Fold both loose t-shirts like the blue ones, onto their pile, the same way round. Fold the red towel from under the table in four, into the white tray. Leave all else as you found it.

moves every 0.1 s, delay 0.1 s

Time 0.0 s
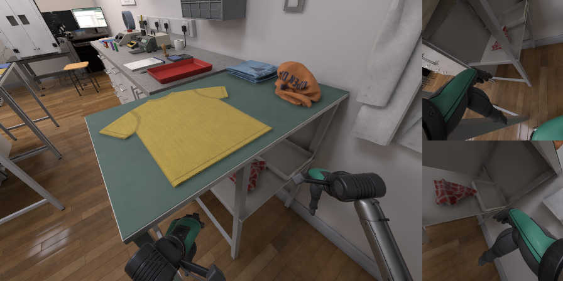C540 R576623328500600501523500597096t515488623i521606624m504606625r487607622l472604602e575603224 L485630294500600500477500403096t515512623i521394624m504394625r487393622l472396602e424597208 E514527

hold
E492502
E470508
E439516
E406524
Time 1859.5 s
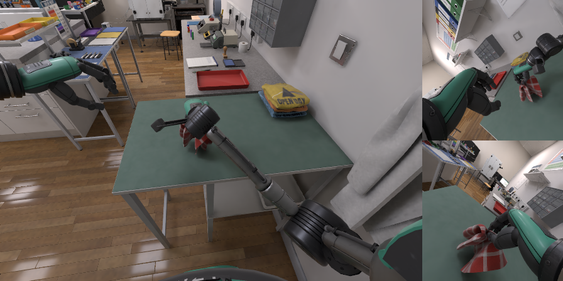C546 R488596363492592538482462591000t517545622i521559626m503558625r487552622l472554609e561596276 L440553340535585540443553437033t514477624i521429625m504429625r487428622l473426609e395577245 E492545

R503511481503496500500 L500487500
R504510481502496500500 L500487500
R505509482502498500500 L500488500
R505508482 L500490500
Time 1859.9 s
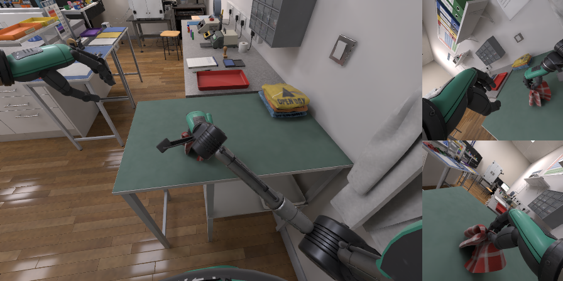C546 R490600356490591541478458588000t517545622i521559626m503558625r487552622l472554609e566599270 L440548340535585540443553437033t514477624i521429625m504429625r487428622l473426609e394575247 E492545

R505508481501499501500 L500490500
R505508480 L500490500
R505508480501499500500 L500489500
R505507481501499500500 L500489500
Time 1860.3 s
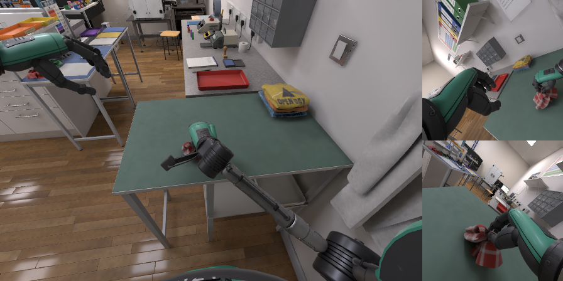C546 R492604348489590542477456587000t517545622i521559626m503558625r487552622l472554609e571601263 L440543340535585540443553437033t514477624i521429625m504429625r487428622l473426609e393573249 E492545

R505508482501499500500 L500489500
R505508481502499500500 L500490500
R505508481502499500500e515499486 L500490500
R504507482 L501490499
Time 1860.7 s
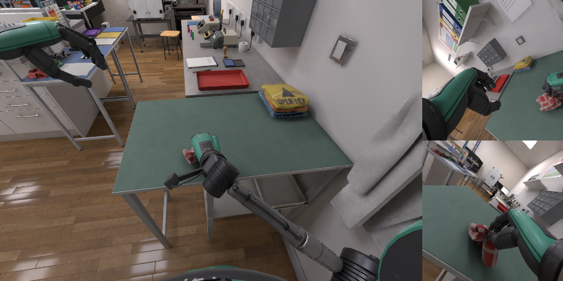C546 R494607340488589544476454586000t517545622i521559626m503558625r487552622l472554609e576602256 L440539340535585540443553437033t514477624i521429625m504429625r487428622l473426609e393571252 E492545

R503504489
L500498500
hold
hold
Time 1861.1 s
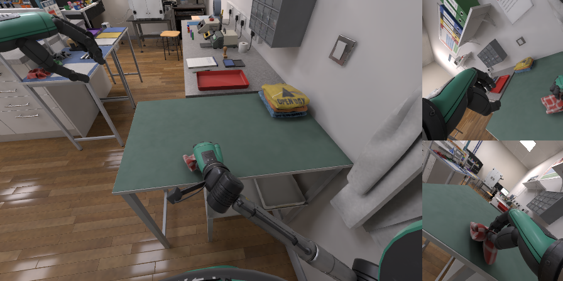C546 R495609335488588545476453585000t517545622i521559626m503558625r487552622l472554609e580601252 L440536340535585540443553437033t514477624i521429625m504429625r487428622l473426609e392569253 E492545

hold
hold
R501503498501498501500
R501508496502497501500
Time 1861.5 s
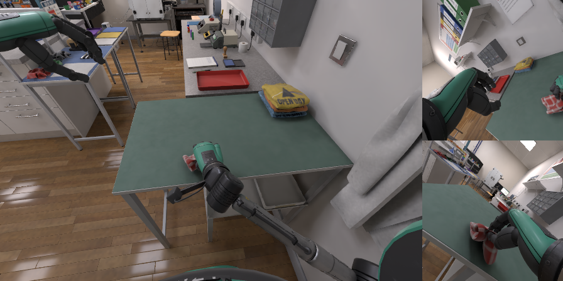C546 R495609335487588545475453585000t517545622i521559626m503558625r487552622l472554609e580601252 L440536340535585540443553437033t514477624i521429625m504429625r487428622l473426609e392569253 E492545

R501510494502496501500
R501509494502496501500
R501509495502497501500
R501510494502497501500
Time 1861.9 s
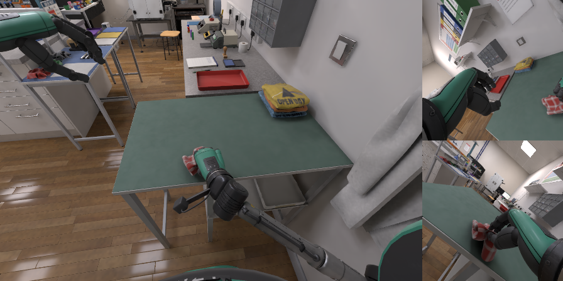C546 R495613333483587547471450582000t517545622i521559626m503558625r487552622l472554609e584600250 L440536340535585540443553437033t514477624i521429625m504429625r487428622l473426609e392569253 E492545

R502509494503496501500
R502509494502496501500
R501509495502498501500
R501509495503499501500
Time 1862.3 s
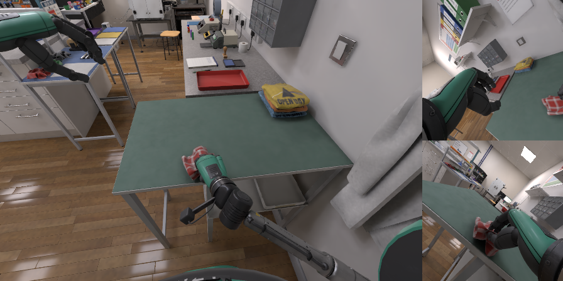C546 R496617330480585549468447579000t517545622i521559626m503558625r487552622l472554609e588599246 L440536340535585540443553437033t514477624i521429625m504429625r487428622l473426609e392569253 E492545

R501508494503498501500
R501507494503498501500
R501508494503499501500
R501508495503499501500
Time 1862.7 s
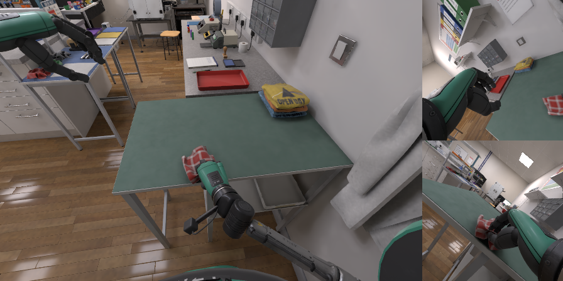C546 R496621328477582553467443575000t517545622i521559626m503558625r487552622l472554609e590599242 L440536340535585540443553437033t514477624i521429625m504429625r487428622l473426609e392569253 E492545

R501505497
hold
hold
hold
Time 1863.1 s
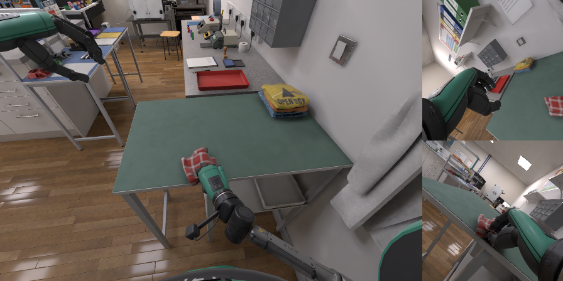C546 R496623327476581554467441574000t517545622i521559626m503558625r487552622l472554609e590598240 L440536340535585540443553437033t514477624i521429625m504429625r487428622l473426609e392569253 E492545

R496501500500499500500
R493501499
R491501499500499500500
R491500499500498500500
R491500499
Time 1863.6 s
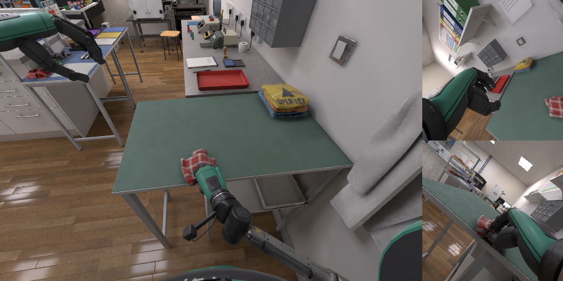C546 R494623327476581554466441573000t517545622i521559626m503558625r487552622l472554609e589599240 L440536340535585540443553437033t514477624i521429625m504429625r487428622l473426609e392569253 E492545

R492500499
R492500498500499500500
R491500498e497502506
R490500499499498501500e496502506
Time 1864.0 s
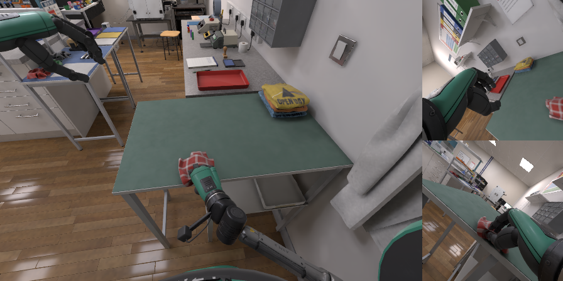C546 R490623326475581553464441573000t517545622i521559626m503558625r487552622l472554609e586600242 L440536340535585540443553437033t514477624i521429625m504429625r487428622l473426609e392569253 E492545

R490500499e494502503
R490500499500499500500
R490500498
R490500498500499500500
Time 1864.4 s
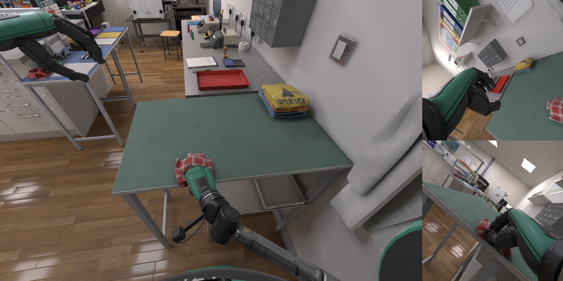C546 R486623325474581552464441572000t517545622i521560626m503558625r487552622l472554609e584601243 L440536340535585540443553437033t514477624i521429625m504429625r487428622l473426609e392569253 E492545

R490500498500498500500
R489500499
R490499499500499500500
R494499499
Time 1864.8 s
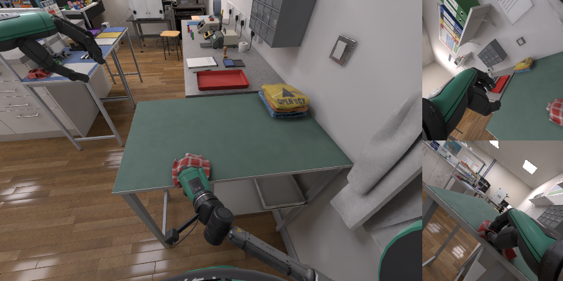C546 R481623325473581552462441572000t517545622i521560626m503558625r487552622l472554609e580602243 L440536340535585540443553437033t514477624i521429625m504429625r487428622l473426609e392569253 E492545

hold
hold
hold
hold
R503501497501501501500
